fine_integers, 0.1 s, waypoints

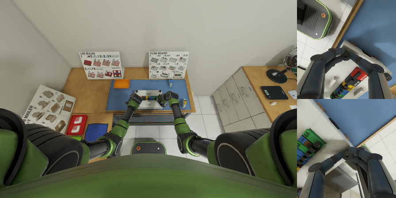R 516 -122 93, -1 -2 -100, -57 -82 2, 13, tips 0 -16 143, 12 13 145, -12 15 145. L 513 124 95, -1 -1 -100, 89 46 -1, 14, tips 0 16 144, 12 -14 145, -12 -16 145. Base. Head 0 63. Camera 100 1 1027, 45 0 -89, 0 -100 0
51635,-12174,9323,29784,-9396,-51,1342,0,-1621,14338,1152,1321,14492,-1151,1539,14543,51308,12354,9479,-16313,-26776,204,1359,0,1588,14380,1151,-1379,14516,-1151,-1583,14520,0,0,0,6,10984

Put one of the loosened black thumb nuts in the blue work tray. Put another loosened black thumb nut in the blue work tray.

51587,-12147,9504,31383,681,-52,0,0,758,13193,1152,-370,13787,-1152,-360,13742,51329,12343,9606,-6855,-30663,49,0,0,-412,13480,1151,16,13906,-1151,17,13920,-24,14,3,174,10893
